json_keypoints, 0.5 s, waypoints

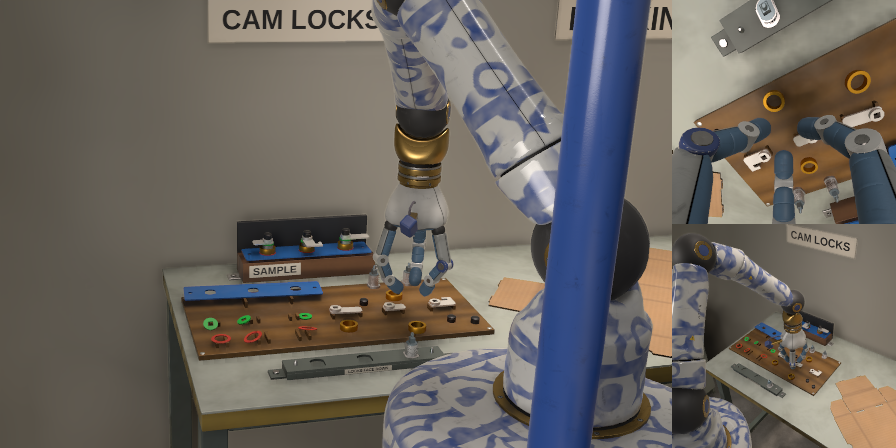R 474 -124 68, 0 0 -100, 97 24 0, 29, tips 0 -22 146, 19 11 147, -20 11 147. Base. Camera -553 733 621, 77 -54 -33, -56 -83 3
{"arm": {"points": [474.3, -123.7, 187.5, 450.3, -129.6, 67.6, 497.4, -118.0, 67.4], "thumb": [0.0, -22.0, 146.2], "index": [19.4, 11.1, 146.5], "middle": [-19.5, 11.0, 146.7]}, "base": [0.0, 0.0, 0.000]}

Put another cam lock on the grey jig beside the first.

{"arm": {"points": [595.9, -218.9, 182.9, 573.8, -226.3, 62.7, 620.0, -210.8, 63.1], "thumb": [0.0, -22.1, 146.2], "index": [19.6, 11.1, 146.5], "middle": [-19.5, 10.9, 146.7]}, "base": [0.0, 0.1, 0.000]}
